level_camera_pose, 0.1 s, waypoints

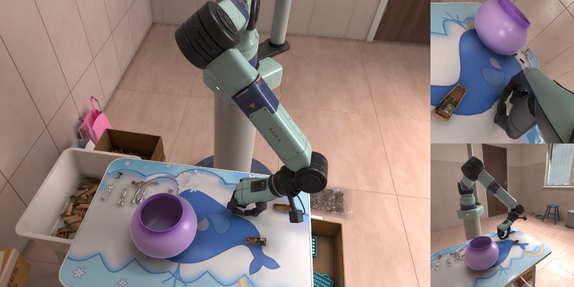R 75 799 480, -17 98 2, -98 -18 10, 0, tips 17 36 105, 19 53 107, 6 44 72, -10 40 64, -21 39 58. Camera 802, 0 74 68, 100 -1 0
R519700370483598502402482510000t500500500i500500500m500500500r500500500l500500500

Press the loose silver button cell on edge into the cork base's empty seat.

R519700370483598502402483510000t501503499i501496498m500500497r500500497l501500498
